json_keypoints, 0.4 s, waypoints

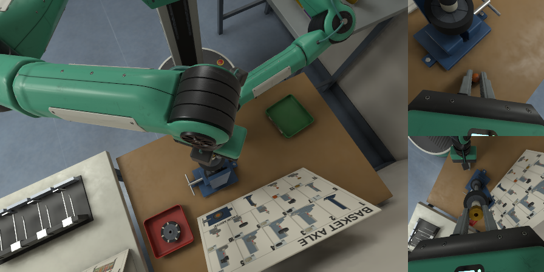R 653 -103 377, 0 -1 -100, 63 77 -1, 28. L 555 -74 19, 36 -41 -84, -76 -65 0, 17. Base. Camera 757 -125 812, -30 4 -95, 34 94 -7
{"right": {"points": [653.1, -102.0, 496.5, 637.5, -121.9, 376.8, 668.1, -84.5, 376.3]}, "left": {"points": [511.8, -24.8, 119.2, 540.6, -86.4, 18.6, 568.6, -62.5, 18.7]}, "base": [0.0, 0.0, 0.000]}

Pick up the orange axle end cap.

{"right": {"points": [653.3, -102.1, 479.7, 638.8, -116.7, 359.9, 666.5, -89.6, 359.5]}, "left": {"points": [513.0, -14.3, 195.5, 545.0, -73.3, 95.0, 566.7, -54.8, 95.1]}}
